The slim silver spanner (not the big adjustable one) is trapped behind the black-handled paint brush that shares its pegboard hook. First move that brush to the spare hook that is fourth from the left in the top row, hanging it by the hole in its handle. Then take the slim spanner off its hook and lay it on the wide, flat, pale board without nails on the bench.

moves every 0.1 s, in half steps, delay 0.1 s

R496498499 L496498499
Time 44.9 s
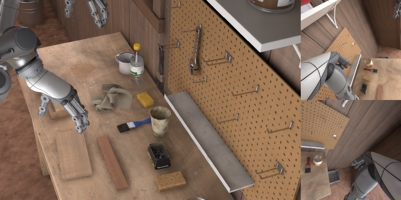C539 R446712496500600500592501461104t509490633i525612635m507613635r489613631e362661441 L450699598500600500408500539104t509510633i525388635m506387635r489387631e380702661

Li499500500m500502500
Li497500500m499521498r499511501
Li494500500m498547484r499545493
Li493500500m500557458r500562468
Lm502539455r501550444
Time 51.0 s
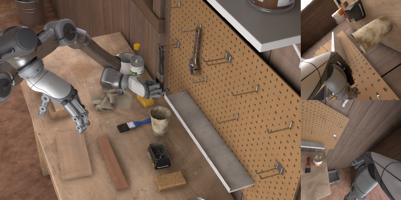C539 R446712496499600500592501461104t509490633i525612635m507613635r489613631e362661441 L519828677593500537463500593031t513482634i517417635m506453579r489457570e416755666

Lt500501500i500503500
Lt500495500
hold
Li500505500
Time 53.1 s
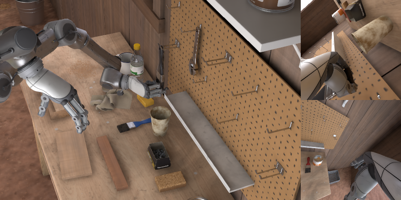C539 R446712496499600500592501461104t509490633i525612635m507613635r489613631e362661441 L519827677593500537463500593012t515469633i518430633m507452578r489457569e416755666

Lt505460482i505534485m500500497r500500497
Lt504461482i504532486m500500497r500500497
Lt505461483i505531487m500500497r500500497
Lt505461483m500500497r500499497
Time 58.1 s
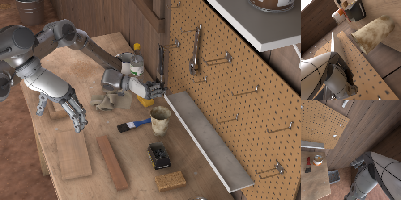C539 R444711496500600500592500461104t509490633i525612635m507613635r489613631e362662441 L519828676593500537463500593014t514475633i518438631m507451567r489453560e416757665

L517510483t506455482
Lt506454482
Lt506454482
Lt506454482
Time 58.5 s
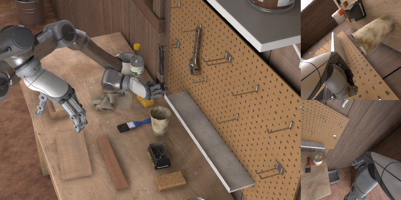C539 R444711497500600500592500461104t509490633i525612635m507613635r489613631e363662441 L520828675593500537463500593014t514476633i518439631m507451567r489453560e417757665

Lt506454482
Lt506454482
L514510485t506454482
L505510485t506454482
L499508482t506454482
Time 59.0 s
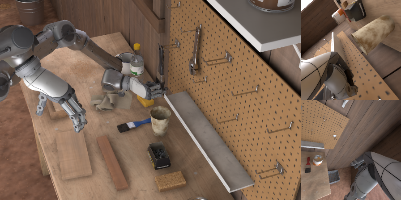C539 R445711497500600500592500461104t509490633i525612635m507613635r489613631e362662441 L520828675593500537463500593014t514476633i518439631m507451567r489453560e417756665

L492508479t506454482
L486508478t506454482
L478508478t506454482
L471506477t506454482
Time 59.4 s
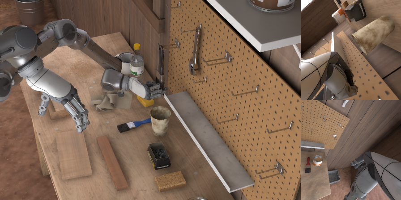C539 R446712497499600500592501461104t509490633i525612635m507613635r489613631e362662441 L519828675593500537463500593015t514476633i518439631m507451567r489453560e416754666

L465506476t506454482
L459506475t506454482
L459506475t506453482
L463506476t506453482
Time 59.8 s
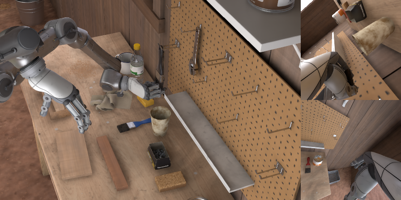C539 R447712497499600500592501461104t509490633i525612635m507613635r489613631e361661440 L518828675593500537463500593015t514476633i518437631m507451567r489453560e415753666

L474506478t506454481
L486508478t506454481
L494508481t506454482
L505508481t506455482
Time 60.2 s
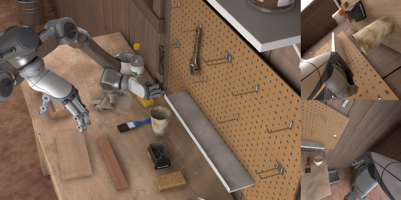C539 R445712497500600500592500461104t509490633i525612635m507613635r489613631e361661440 L519828676593500537463500593015t514475633i518437632m507451567r489453560e415754666

L513510483t506455482
L519510484t506455482
L519510484t506455482
L519510484t506455482
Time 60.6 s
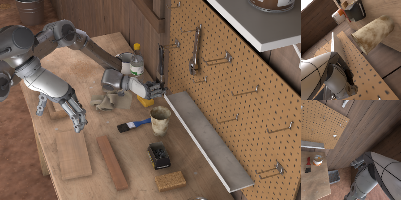C539 R444711496500600500592500461104t509490633i525612635m507613635r489613631e362662441 L520828676593500537463500593014t514475633i518438631m507451567r489453560e416757665

L519510484t506455482
Lt506454482
Lt506454482
Lt506454482
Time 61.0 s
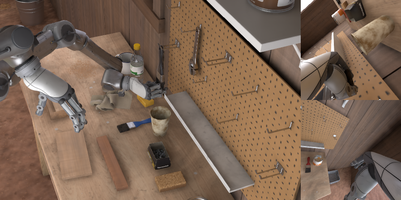C539 R444711497500600500592500461104t509490633i525612635m507613635r489613631e363662441 L520828675593500537463500593014t514476633i518439631m507451567r489453560e417757665

Lt506454482
Lt506454482
L516508487t506454482
L510508486t506454482
L501508482t506454482
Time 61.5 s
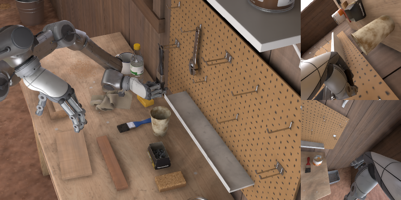C539 R444711497500600500592500461104t509490633i525612635m507613635r489613631e363662441 L520828675593500537463500593014t514476633i518440631m507451567r489453560e416757665

L494508479t506454482
L485508476t506454482
L477506476t506454482
L471506473t506454482
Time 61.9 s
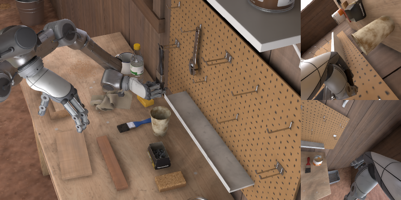C539 R446712497499600500592501461104t509490633i525612635m507613635r489613631e362662441 L519828675593500537463500593015t514476633i518439631m507451567r489453560e416755666

L464506472t506454482
L456506472t506453482
L456506472t506453482
Lt506453482
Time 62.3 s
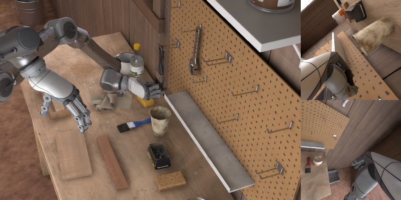C539 R447712497499600500592501461104t509490633i525612635m507613635r489613631e361662440 L518828675593500537463500593016t514476633i518438631m507451567r489453560e415753666

Lt506453481
Lt506453481
Lt506453481
Lt506453481
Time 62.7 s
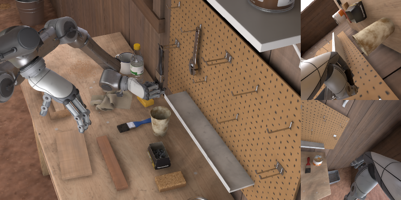C539 R447712497499600500592501461104t509490633i525612635m507613635r489613631e361661440 L518828675593500537463500593016t514476633i518437631m507451567r489453560e414753666

L466506470t506453481
L478508468t506453481
L488510468t506453481e513520493
L494510471t506453481
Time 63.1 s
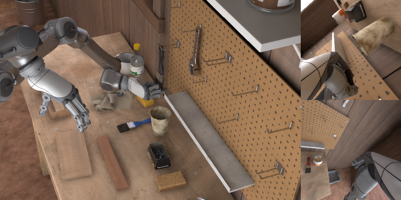C539 R446712497500600500592500461104t509490633i525612635m507613635r489613631e361662440 L518828675593500537463500593016t514476633i518438631m507451567r489453560e415754666

L499510474t506453481
L506510477t506453481
L512510477t506454482
L519508480t506454482
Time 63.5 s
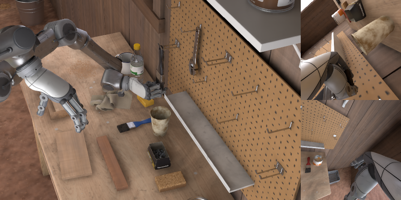C539 R445711496500600500592500461104t509490633i525612635m507613635r489613631e362662440 L520828675593500537463500593015t514476633i518440631m507451567r489453560e416756665

L523508483t506453482
L524508485t506453482
Lt506453482
Lt506453482
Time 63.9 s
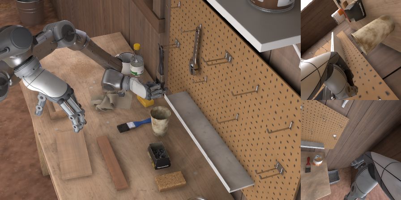C539 R444711496500600500592500461104t509490633i525612635m507613635r489613631e362662441 L520828675593500537463500593015t514477633i518441630m507451567r489453560e417757665

Lt506453482
Lt506453482i504522489
Lt506453482
L522508486t506453482
Lt506453482
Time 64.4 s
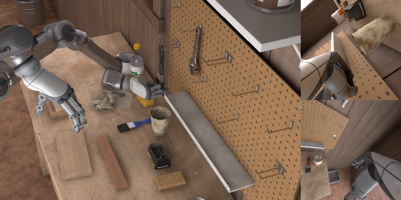C539 R444711497500600500592500461104t509490633i525612635m507613635r489613631e363662441 L520828675593500537463500593014t514476633i519441630m507451567r489453560e417757665

Lt506453482
L517508483t506453482
L510508480t506453482
L504508477t506453482
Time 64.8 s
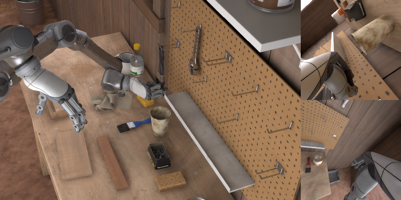C539 R445711497500600500592500461104t509490633i525612635m507613635r489613631e363662441 L520828675593500537463500593014t514476633i519441630m507451567r489453560e417756665

L499508474t506453482
L493508473t506453482
L488508470t506453482
L484508468t506453482
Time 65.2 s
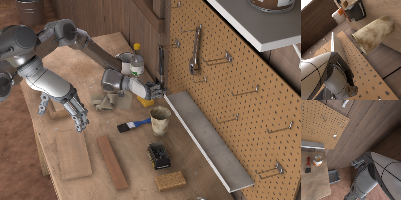C539 R446712497500600500592500461104t509490633i525612635m507613635r489613631e362662440 L519828675593500537463500593015t514477633i519441630m507451567r489453560e416755665

L479508465t506453482
L473508464t506453482
L471508463t506452482
L469508463t506452482
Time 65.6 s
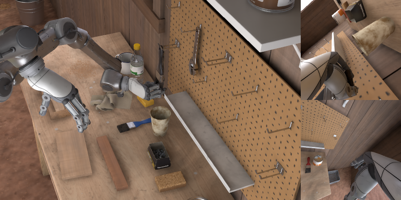C539 R446712497499600500592501461104t509490633i525612635m507613635r489613631e362662440 L519828675593500537463500593016t514478633i519441630m507451567r489453560e416753666

L471508465t506452482
L477508466t506451482
L484508468t506451482
L491508471t506451482
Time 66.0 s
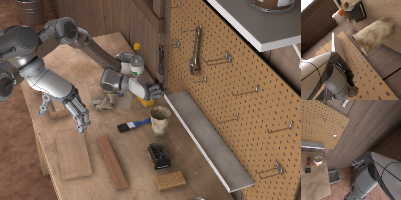C539 R446712497499600500592501461104t509490633i525612635m507613635r489613631e361662440 L519828675593500537463500593016t514478633i519440630m507451567r489453560e416753666

L495508474t506451481
L500508476t506452482
L504508477t506452482
L508508480t506452482
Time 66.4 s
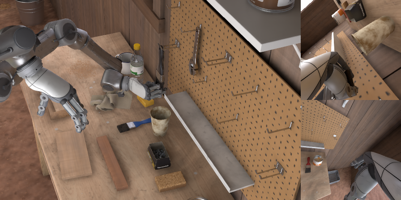C539 R445712497500600500592500461104t509490633i525612635m507613635r489613631e362662440 L520828675593500537463500593015t514477633i519441630m507451567r489453560e416755665

L513508481t506452482
L517508485t506452482
L522508486t506453482
R506502497 L522508488t506453482
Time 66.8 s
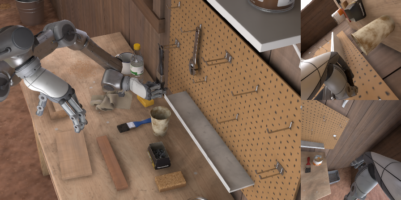C539 R444711496500600500592500461104t509490633i525612635m507613635r489613631e362662441 L520828675593500537463500593014t514477633i519441630m507451567r489453560e417757665

L526508485t506453482
R511504496 Lt506453482
Lt506453482
Lt506453482
